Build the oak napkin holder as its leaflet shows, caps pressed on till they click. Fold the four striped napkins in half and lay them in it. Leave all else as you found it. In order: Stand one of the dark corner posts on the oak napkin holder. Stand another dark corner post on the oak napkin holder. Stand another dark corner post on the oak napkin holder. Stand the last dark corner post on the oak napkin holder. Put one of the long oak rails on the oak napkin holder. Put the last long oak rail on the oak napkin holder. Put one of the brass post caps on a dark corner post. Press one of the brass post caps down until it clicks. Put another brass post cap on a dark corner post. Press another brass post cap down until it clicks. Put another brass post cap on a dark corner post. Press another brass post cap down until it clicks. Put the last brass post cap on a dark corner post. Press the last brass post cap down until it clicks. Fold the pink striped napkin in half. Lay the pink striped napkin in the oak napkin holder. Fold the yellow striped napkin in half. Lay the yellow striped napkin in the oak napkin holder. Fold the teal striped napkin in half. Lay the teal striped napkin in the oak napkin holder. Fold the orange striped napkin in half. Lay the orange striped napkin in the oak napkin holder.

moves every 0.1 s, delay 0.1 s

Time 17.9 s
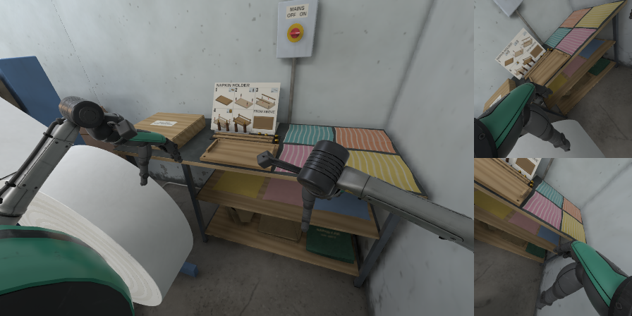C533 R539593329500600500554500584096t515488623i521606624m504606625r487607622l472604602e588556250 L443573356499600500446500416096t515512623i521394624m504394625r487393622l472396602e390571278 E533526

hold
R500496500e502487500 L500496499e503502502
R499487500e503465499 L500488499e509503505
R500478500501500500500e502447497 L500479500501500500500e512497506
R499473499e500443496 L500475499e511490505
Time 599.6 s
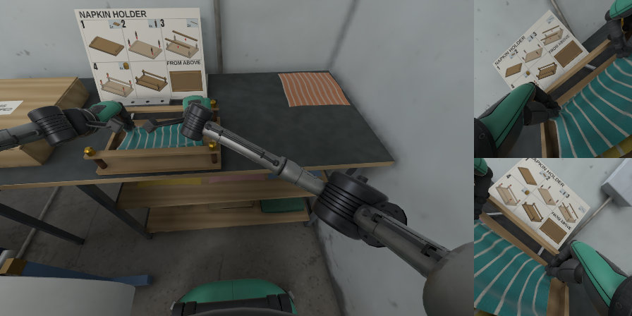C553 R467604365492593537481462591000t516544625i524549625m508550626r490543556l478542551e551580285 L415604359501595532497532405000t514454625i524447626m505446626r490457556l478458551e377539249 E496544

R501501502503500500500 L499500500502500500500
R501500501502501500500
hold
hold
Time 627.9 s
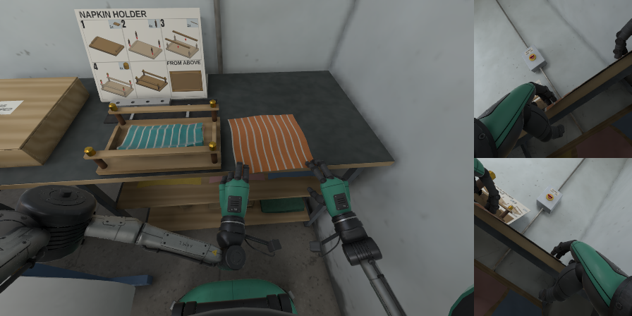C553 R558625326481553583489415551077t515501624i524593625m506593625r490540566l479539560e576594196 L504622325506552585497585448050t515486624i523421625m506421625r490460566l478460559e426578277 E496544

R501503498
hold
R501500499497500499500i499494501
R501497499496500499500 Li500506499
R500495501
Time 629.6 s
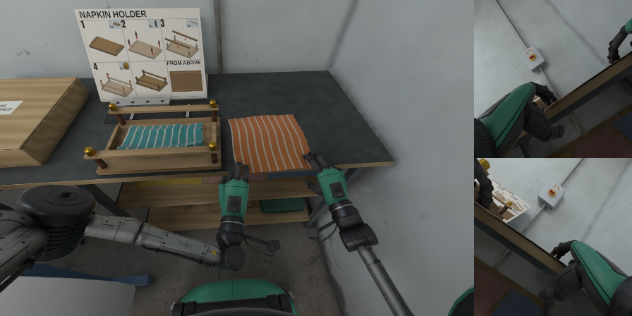C553 R557625333481556581488417555076t515501624i524593626m506593626r490540566l479539560e578596202 L504622325506552585496586448050t515486624i524421625m506421625r490460566l478460559e426578277 E496544

R500503498m500499500 Lm500510498
R500502497i499498500
R501502496m500497500
R501501495m500496500 Lm501510498
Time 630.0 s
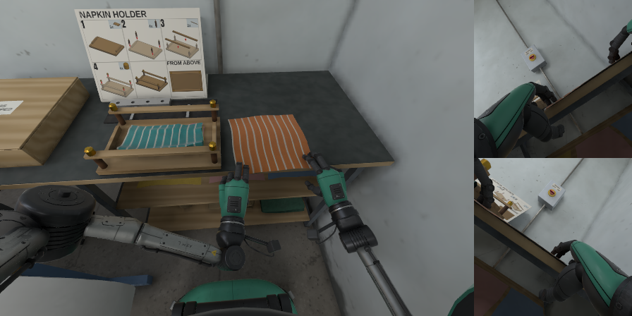C553 R557626332482556581488417555079t515501624i524595625m506595625r490540566l479539560e578596201 L504622325507552585496586448050t515486624i524421625m506421625r490460566l478460559e426578277 E496544

R501501494i500496500m500495499
R500501493i500495500
R500502493m500494499
R501502493i500495500
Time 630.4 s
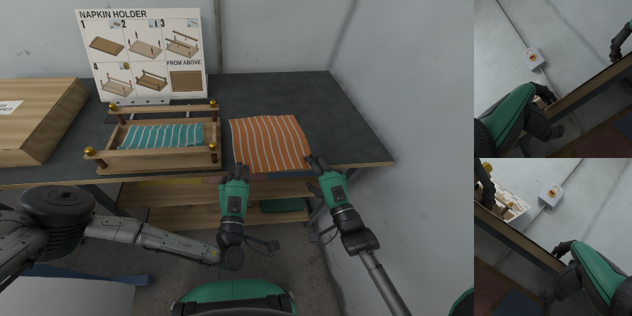C553 R558625330482556581488417555078t515501624i523594625m506594625r490540566l479539560e578595200 L504622325506552585497586448050t515486624i524421625m507421625r490460566l478460559e426578277 E496544

R501502494
R501502494m501494500
R501502493
R501502493i500495501
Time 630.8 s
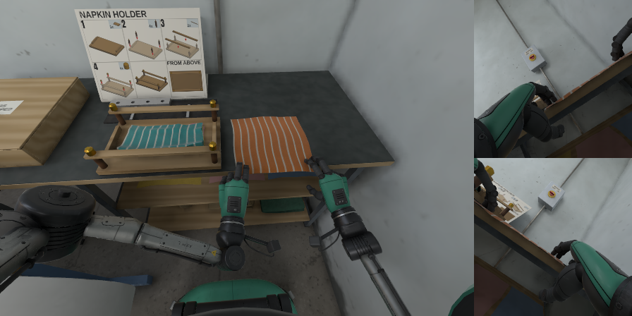C553 R558625328481556581488417555077t515501624i524593625m506594625r490540566l479539560e578594198 L504622325506552585497586448050t515486624i524421625m507421625r490460566l478460559e426578277 E496544

R501503494i500495501m500494501 Li499505500
R501503495
R501502495i500494501
R500502496m500492500
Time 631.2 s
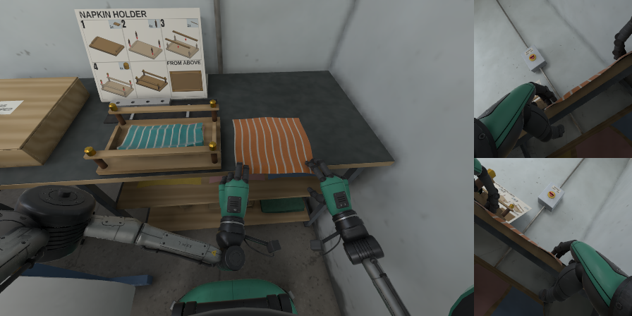C553 R558625326481556581488417554078t515501624i524594625m507594625r490540566l479539560e577593196 L504622325507552585497586448050t515486624i524421626m507421625r490460566l478460559e426578277 E496544

R500503497 Lm499509498
Ri500494501
R501503498 Li500505499
Ri500493500m500492499
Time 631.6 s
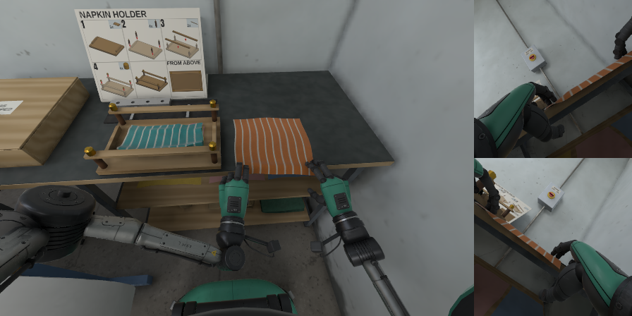C553 R558625326482556581488417554077t515501624i524593625m507594626r490540566l479539560e577593195 L504622325507552585497586448050t515486624i524421626m506421625r490460566l478460559e426578277 E496544

Ri500493500
Rm499492499 Li500504499
Lm500509498
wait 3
R500503500
R500503501 Li500504500
R501503502m500493500
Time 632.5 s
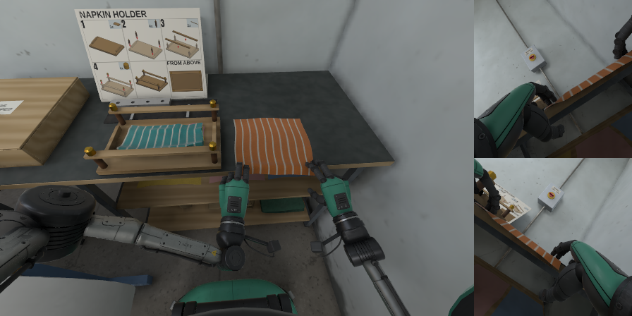C553 R558625326481555581488417554076t515501624i524592625m506592625r490540566l479539560e577593195 L504622325507552585496586448050t515486624i524421625m506421625r490460566l478460559e426578277 E496544

R501504503 Lm501510498
R501504504 L500503499
R500504504 Li499504500
R500503504499500500500i499497501m500496501 L500502500
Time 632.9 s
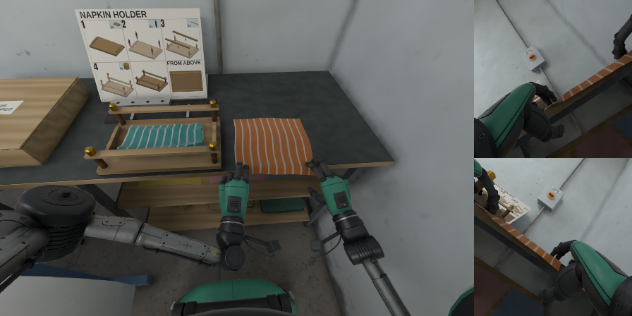C553 R558625327481555581488416554074t515501624i524590625m506590625r490540566l479539560e577593196 L504622325506552585496585448050t515486624i524421625m507421625r490460566l478460559e426578277 E496544

R501502503500500500500 L500501500
R501501502501500500500i499499501m500498501 L500501500m499509498
R501501501501501500500m499499500 L500501500m499508498
Ri500501500m499500500 Li500502500m499507498
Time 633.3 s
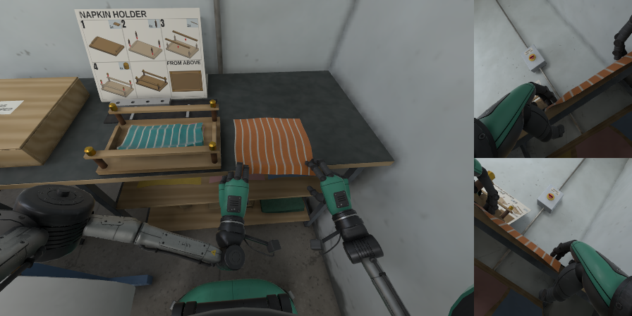C553 R558624327481554582488416552073t515501624i523589626m507589625r490540566l479539560e577594197 L504622325507552585496585448048t515486624i523422625m507423625r490460566l478460559e425578277 E496544

Rm499501500 Li500501500m500506498
Rm500501500
Ri500501499m500501500 Li500500501m500505499
Rt500503500i500500499m500496500 Lt500497500i500504500m500503500
R499499499502500501500t500505500i500497499m500495500e493502499 L500501499502500500500t500495500i500505500m500500501
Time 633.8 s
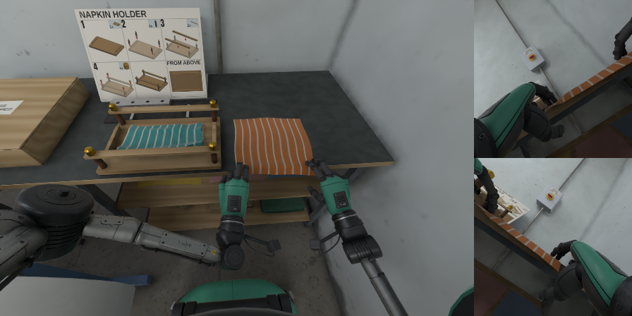C553 R558625327482553583488415552074t515501624i523591626m506590625r490540566l479539560e576594197 L504622325507552585496585448048t515486624i523423626m506423625r490460566l478460559e425578277 E496544

R498499498504500501500t500505500i500495500 L501500500504500500500t500495500i500507499m500499500
R497499499505500501500t500505500i500494500m500495500 L501500501505500500500t500495500m500499500
R498499501506500501500t500505500i500494500m500495500 L501499502505500500500t500496500i500506500e503506496
R499499502506500502500t500505500i500495500m500495500 L501499502506500499500t500496500i500505500e501508493
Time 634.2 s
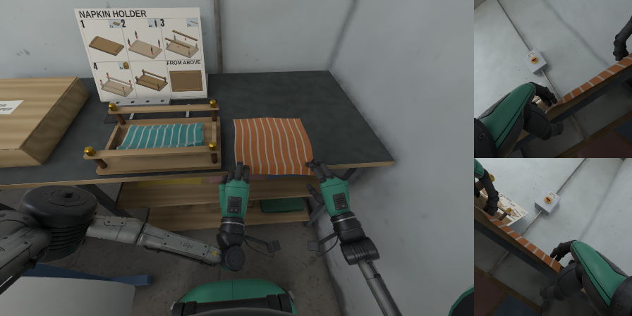C553 R557624327481548586489412547063t515507624i523585625m506585625r490540566l479539560e573595196 L504621325507547588496588453041t515480624i524426625m506423625r490460566l478460559e427578277 E496544

R500499503505500502500t500504500i500495500m500495500 L500498502505500499500t500496500i500505500
R500498503503500501500t500504500i500495500m500495500 L500498502503500500500t500496500i500507499
R500497502t500504500i500495500m500495500 L500497502t500496500
R500497501t500504500i500495500m500495500 L500497502t500496500i500506500
